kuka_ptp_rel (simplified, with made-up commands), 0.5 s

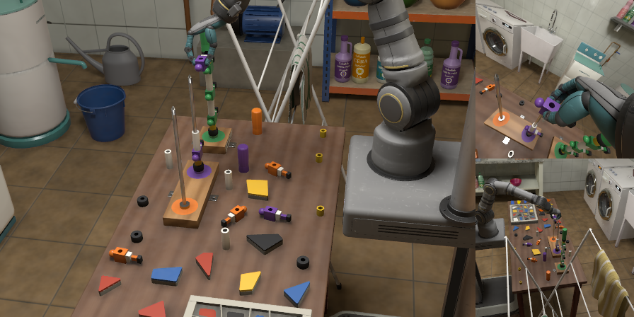R joints 43 18 19 91 33 48 -32, 538 -118 356, 1 35 -94, 100 -6 -1, 16, tips 12 24 104, 20 53 105, 5 53 106. Torso joints 588. Base. Camera 158 1237 1069, 18 -79 -58, -98 -19 -4

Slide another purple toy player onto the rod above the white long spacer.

PTP_REL {A1 -1.95, A2 4.29, A3 -0.03, A4 -6.09, A5 -2.15, A6 1.94, A7 1.03}
GRIP(1.8)
